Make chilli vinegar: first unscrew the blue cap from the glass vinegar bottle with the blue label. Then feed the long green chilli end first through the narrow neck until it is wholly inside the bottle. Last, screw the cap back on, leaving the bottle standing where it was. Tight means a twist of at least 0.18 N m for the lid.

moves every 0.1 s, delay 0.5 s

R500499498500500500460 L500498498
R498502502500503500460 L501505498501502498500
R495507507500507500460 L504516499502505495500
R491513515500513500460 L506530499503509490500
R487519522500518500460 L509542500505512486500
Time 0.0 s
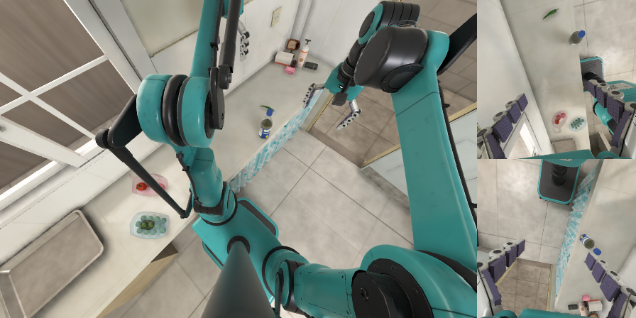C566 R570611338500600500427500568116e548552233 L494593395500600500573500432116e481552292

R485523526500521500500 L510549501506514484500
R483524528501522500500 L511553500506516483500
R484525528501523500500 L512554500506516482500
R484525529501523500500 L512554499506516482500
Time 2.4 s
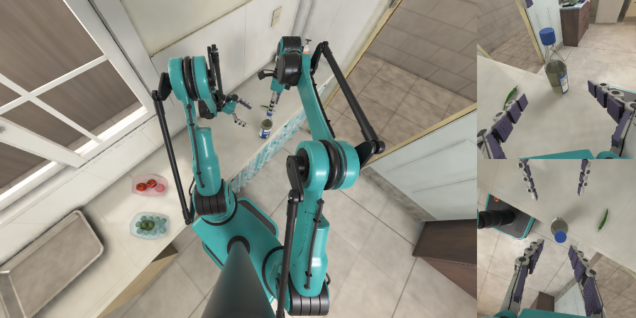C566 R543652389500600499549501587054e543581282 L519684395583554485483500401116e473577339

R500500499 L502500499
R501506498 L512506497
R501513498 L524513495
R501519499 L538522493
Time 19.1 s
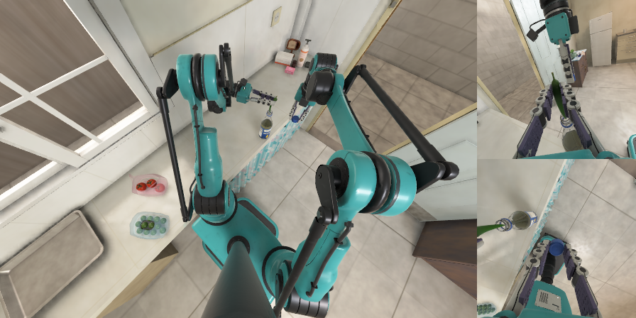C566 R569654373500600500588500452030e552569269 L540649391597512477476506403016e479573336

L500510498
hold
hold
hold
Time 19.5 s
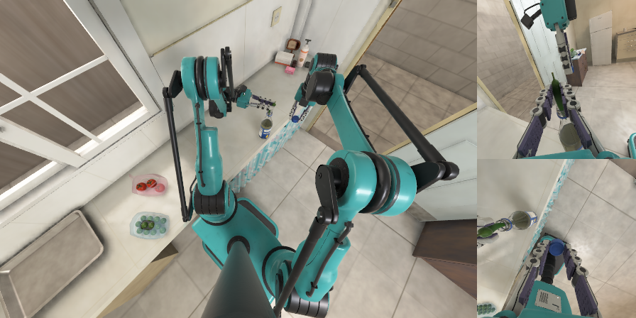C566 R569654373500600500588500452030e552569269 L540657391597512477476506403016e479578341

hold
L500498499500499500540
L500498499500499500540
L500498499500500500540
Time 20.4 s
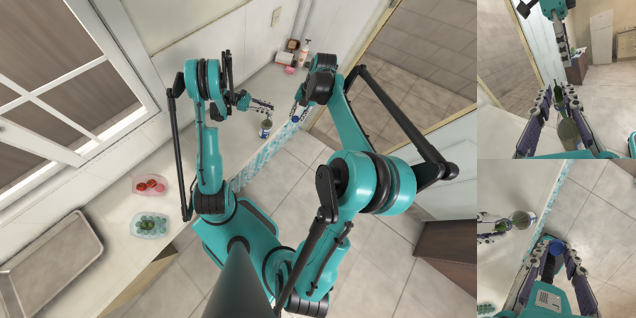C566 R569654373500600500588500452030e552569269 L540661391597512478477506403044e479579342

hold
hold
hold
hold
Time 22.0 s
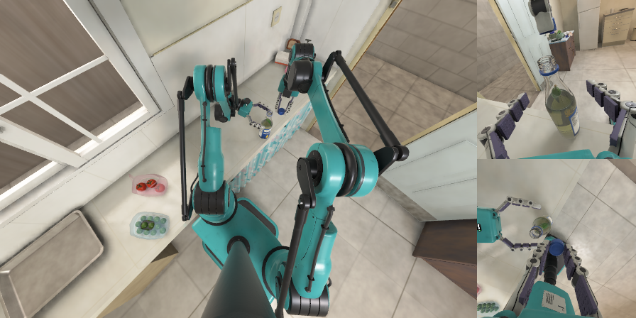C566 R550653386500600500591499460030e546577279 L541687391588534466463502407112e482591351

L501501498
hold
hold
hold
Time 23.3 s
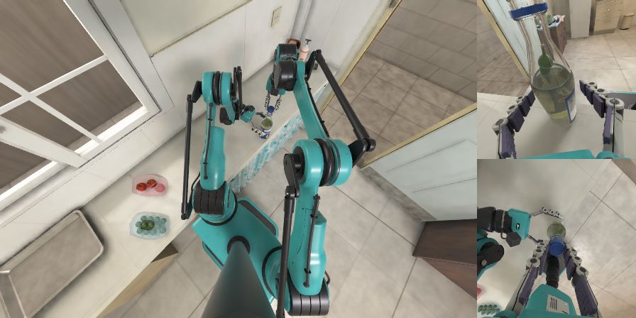C566 R542657390500600500593500463030e543582283 L543699390582542462458500409071e485597354

L500498498500500500490
hold
hold
hold
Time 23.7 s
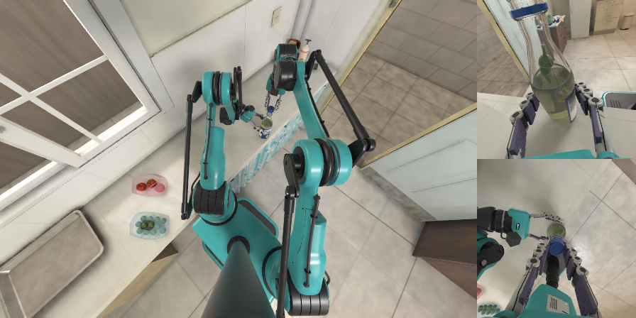C566 R542657390500600500593500463030e543582283 L543699391582542462458500409063e485597354

hold
R500501499
R500503499
R500507499
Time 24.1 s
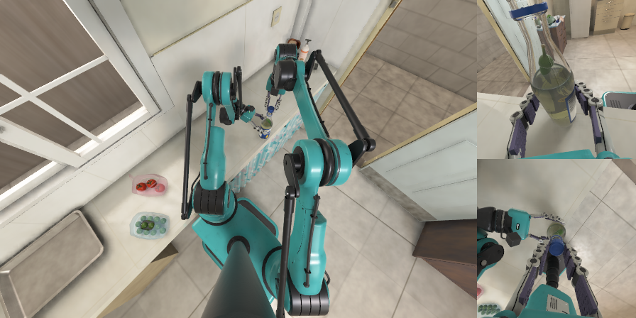C566 R542657390500600500593500463030e543582283 L542699390582542462458500409063e485597354

R500509498
R500509498
R500509498500503500500
R500506498500522500500 L500498499
R500502498500544500500
R500499498500561500500
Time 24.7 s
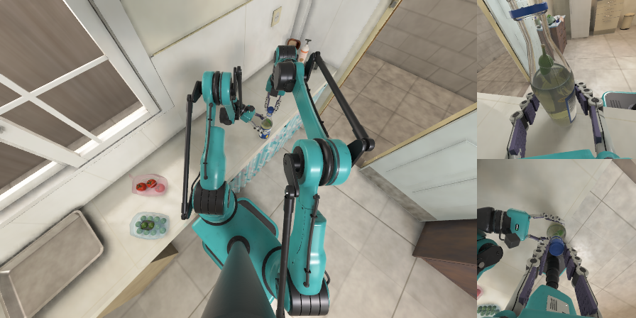C566 R542660390500600500593500463030e543582284 L542699390582542462458500409063e485597354

R500499499500569500500
R500499499500571500500
R500499499500571500500
R500499498500571500500
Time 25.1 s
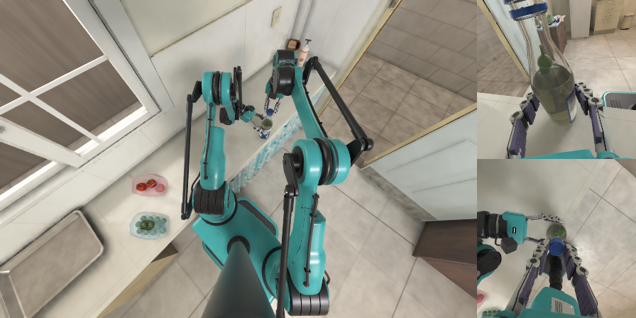C566 R542663390500600500584500445030e543583284 L543699390582542462458500409063e485597354

R500499498500572500500
R500499498500572500500
R500499498500572500500
R500499498500572500500
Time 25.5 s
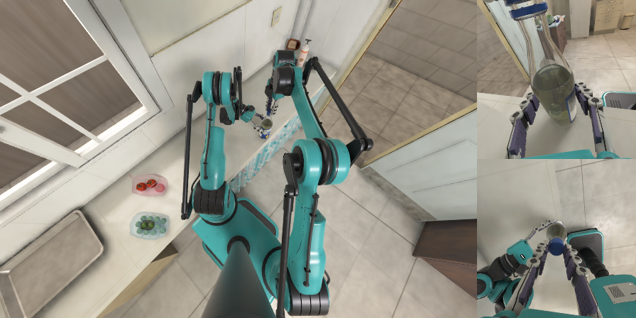C566 R542663391500600500521500402030e543583284 L543699390582542462458500409063e485597354

R500499498500572500500
R500499498500572500500
R500499498500571500500 L500498499
R500499498500571500500
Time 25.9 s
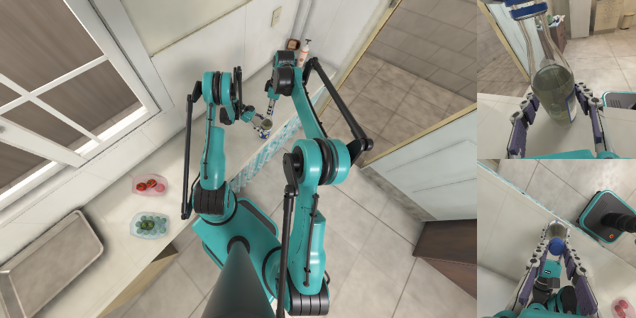C566 R542663391500600500443500418030e543583284 L543699390582542462458500409063e485597354

R500499498500571500500
R500499498500572500500
R500499498500572500500
R500499498500572500500
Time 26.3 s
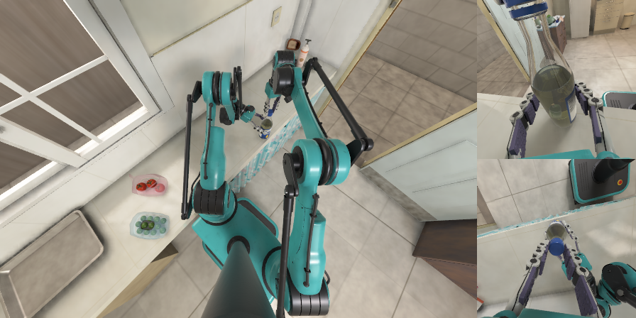C566 R542663391500600500401500485030e543583284 L542699390582542462458500409063e485597354

R500499498500572500500
R500499498500572500500
R500499498500572500500
R500499498500572500500
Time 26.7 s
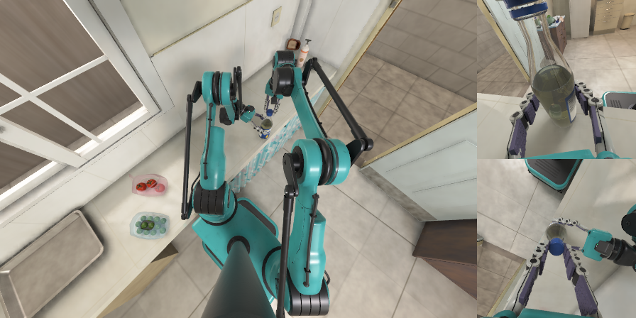C566 R542663391500600500421500561030e543583284 L542699390583542462458500409063e485597354

R500499498500568500500
R500499498500549500500
R500498498500528500500
hold
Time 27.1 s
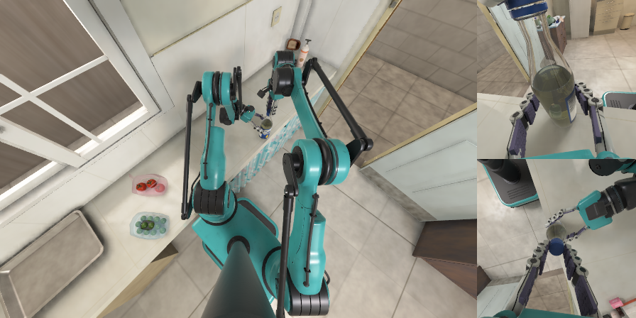C566 R542663391500600500490500599030e543583284 L542699390583542462458500409063e485598354

hold
R500498499500503500500
R500498498500503500500
hold
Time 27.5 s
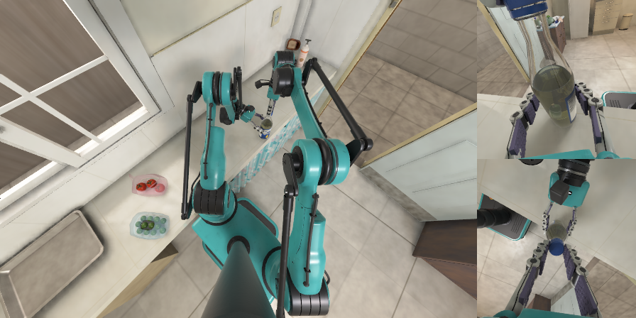C566 R542663390500600500548500588030e543583284 L542699390582542461457500410063e485598354

R500498498500504500500
hold
hold
hold
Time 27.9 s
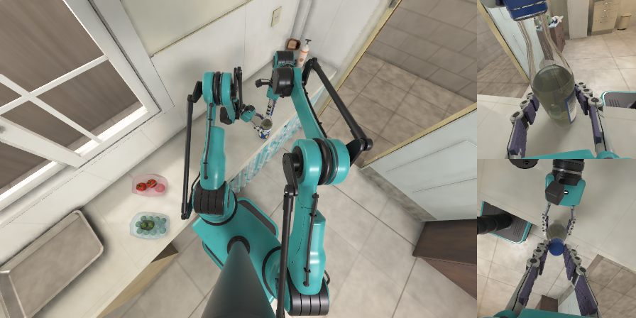C566 R542663390500600500550500587030e543583284 L542699390582542460456500410062e485598355

R500498498501501500530 L500498499500497500540
L500498499500497500540
L500498499500497500540
R500498499500501500500 L500498499500498501534
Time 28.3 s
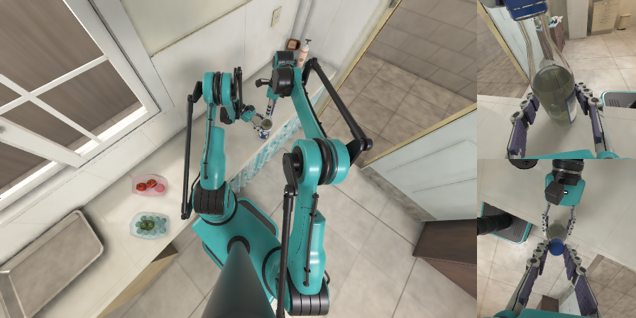C566 R542663390500600500551500586030e543583284 L542699390582542460456500410062e485598355

hold
hold
L500498498
hold
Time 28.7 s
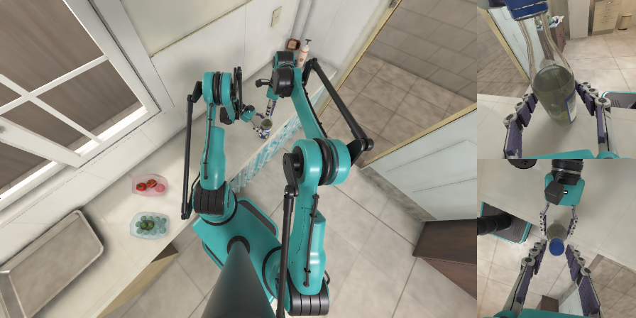C566 R542663390500600500551500586061e543583284 L543699390582542462458500409099e485598354

hold
hold
R500480498 L494489502
R500462498 L487480505
R500447498 L477467509
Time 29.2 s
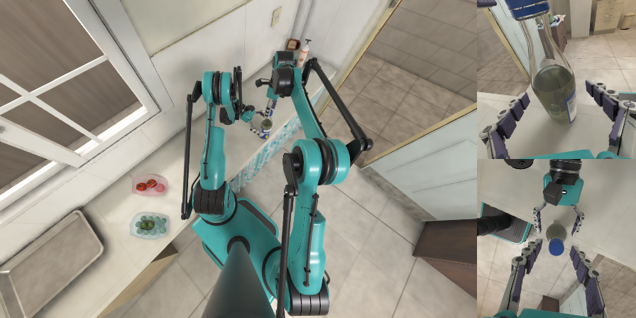C566 R542663391500600500551500586060e543583284 L542699390582543462459500409110e485597354

R500445497 L471460511
R500460498 L468455513
R500477498 L468454513
L472459512
L477466509500500499500
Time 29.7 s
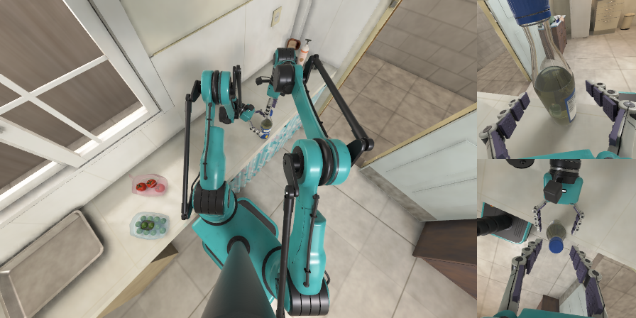C566 R542657390500600500551500586060e543582283 L540696391582543462459500409110e483594352

L485477505
hold
hold
hold
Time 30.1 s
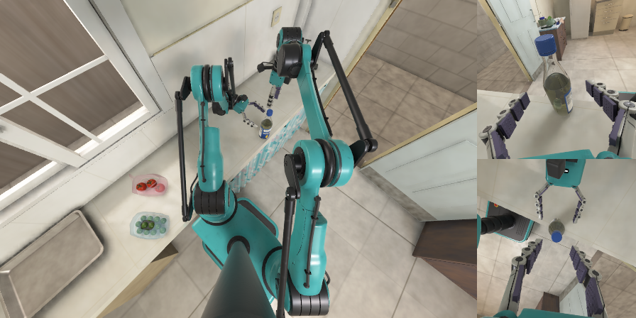C566 R542645391500600500551500586060e543581283 L530682396582543462459500409110e478586347

hold
hold
hold
hold
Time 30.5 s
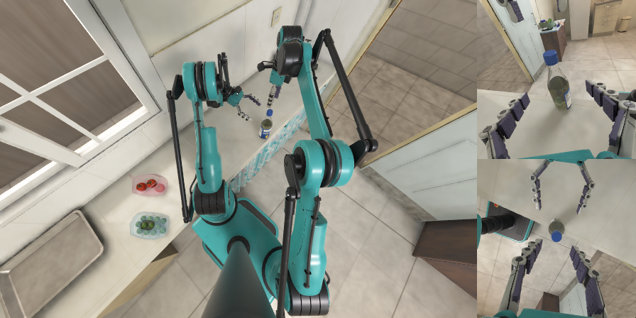C566 R542645391500600500551500586060e543581283 L525675398582542462459500409110e476583345

hold
hold
hold
hold
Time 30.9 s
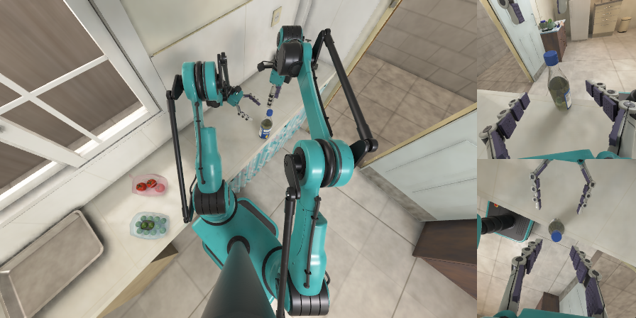C566 R542645390500600500551500586060e543581282 L525675398583542462459500409110e476584345

hold
hold
hold
hold
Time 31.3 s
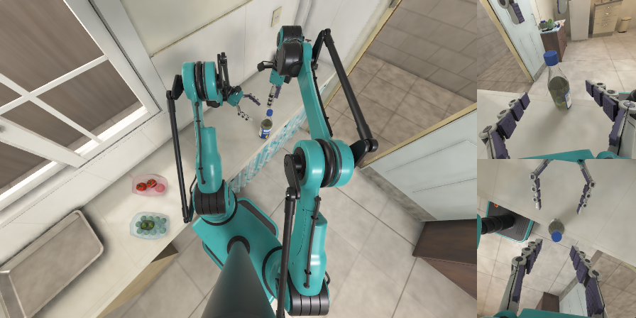C566 R542645390500600500551500586060e543581282 L525675398583542462459500409110e476584345

done
